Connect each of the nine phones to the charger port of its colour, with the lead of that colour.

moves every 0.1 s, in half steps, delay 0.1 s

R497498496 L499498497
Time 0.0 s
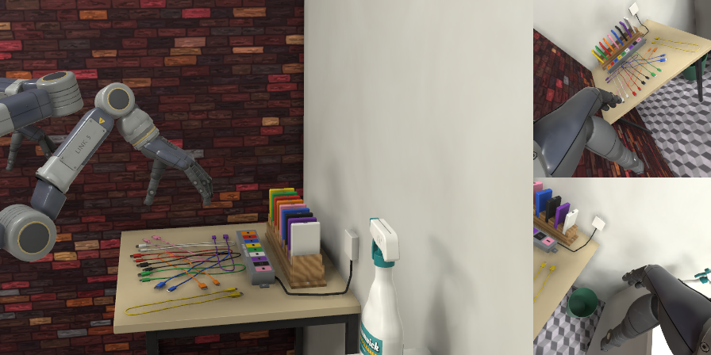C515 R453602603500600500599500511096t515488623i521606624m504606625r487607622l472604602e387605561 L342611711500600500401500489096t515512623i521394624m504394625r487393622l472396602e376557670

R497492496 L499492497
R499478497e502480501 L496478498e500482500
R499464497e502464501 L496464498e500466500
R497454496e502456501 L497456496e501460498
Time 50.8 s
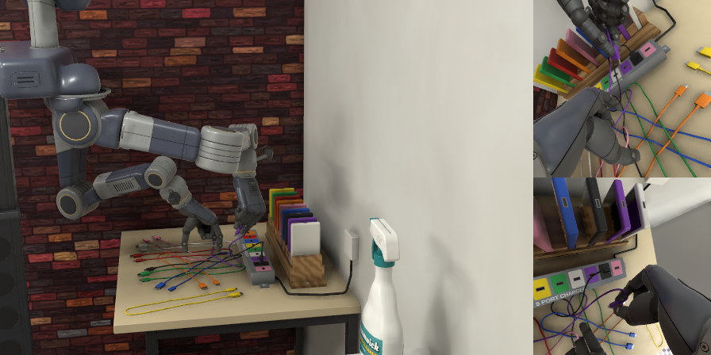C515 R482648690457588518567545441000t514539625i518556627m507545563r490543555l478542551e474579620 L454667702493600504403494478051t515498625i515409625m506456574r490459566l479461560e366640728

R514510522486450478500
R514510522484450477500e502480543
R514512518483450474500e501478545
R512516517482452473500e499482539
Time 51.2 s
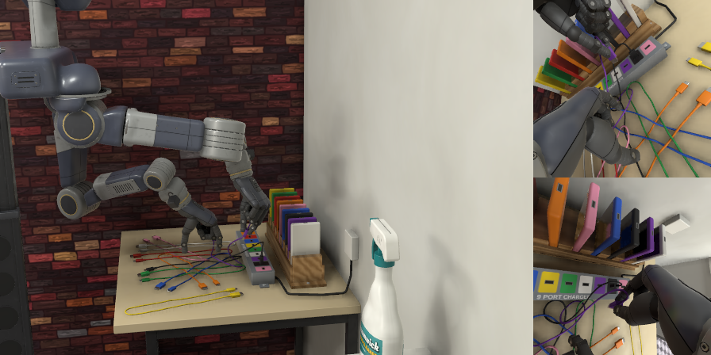C515 R486651694470595493591526469000t514539625i518556627m507545563r490543555l478542551e474576629 L454667702493600506403495478051t515498625i515409625m506456574r490460566l479461560e366640728

R515520516481452475500
R515522514481456475500
R515528510486468482500
R513530506492482489500
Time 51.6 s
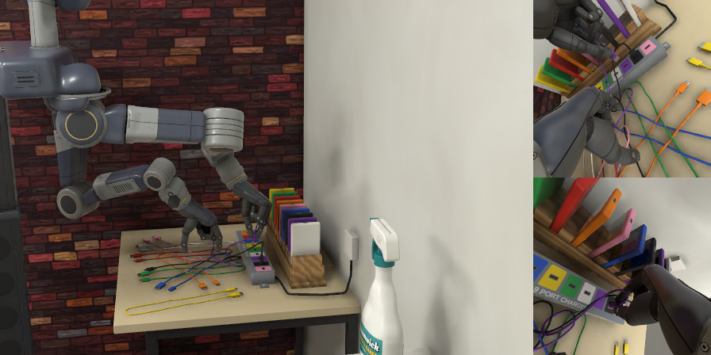C515 R490654696491596475600508497000t514539625i518556627m507545563r490543555l478542551e474573638 L454667702493600506403495478051t515498625i515409625m506456574r490460566l479461560e366640728

R506524501
R500518500501498498500
R498510499
hold
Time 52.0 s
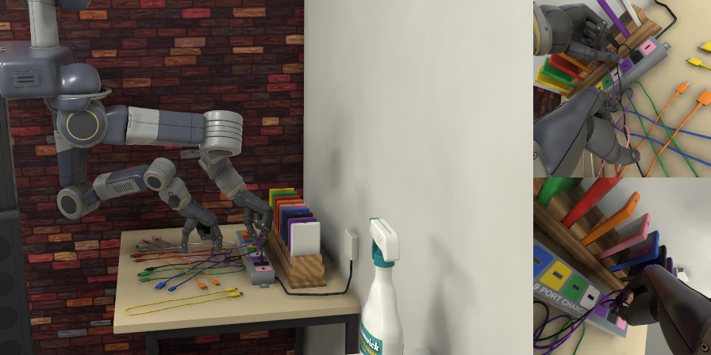C515 R493661697501595469600502509000t513539625i518556627m507545563r490543555l478542551e473576640 L454667702493600506403495478051t515498625i515409625m506456574r490460566l479461560e366640728

hold
hold
R498500499501508498500
R498504499503516495500e496504518
R496506500503520495500
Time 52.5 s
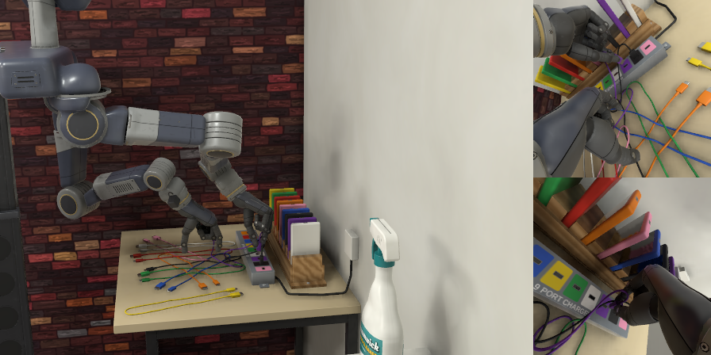C515 R493661697501595470600501507000t513539625i518556627m507545563r490543555l478542551e473577640 L454667702493600506403495478051t515498625i515409625m506456574r490460566l479461560e366640728

R497506501503520495500
R498506499503518495500
R498506499503516493500
R498504499502512496500
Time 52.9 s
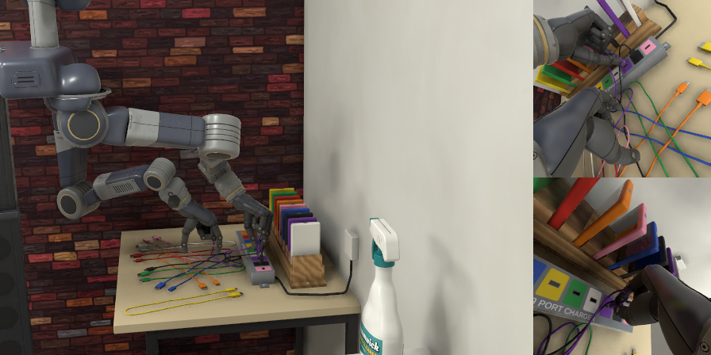C515 R493663697501596471600497493000t513539625i518556627m507545563r490543555l478542551e472579644 L454667702493600506403495478051t515498625i515409625m506456574r490460566l479461560e366640728

hold
R498498499500500500500
hold
hold
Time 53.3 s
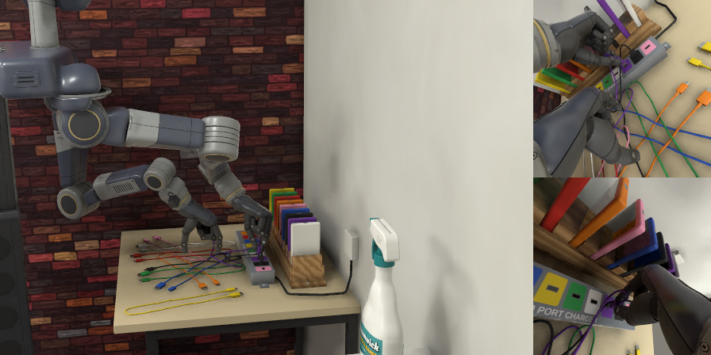C515 R493664697501596472599495488000t513539625i518556627m507545563r490543555l478542551e471580645 L454667702493600506403495478051t515498625i515409625m506456574r490460566l479461560e366640728

R496500498502498496500
R496502500503496493500
R498504499
R498504499
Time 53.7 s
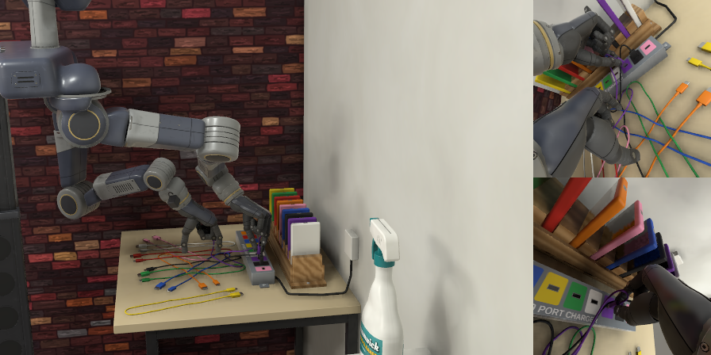C515 R493664697505596474599492489000t513539625i518556627m507545563r490543555l478542551e471580644 L454667702493600506403495478051t515498625i515409625m506456574r490460566l479461560e366640728

R499502502
hold
R499500502503500499500
R498500499505500498500
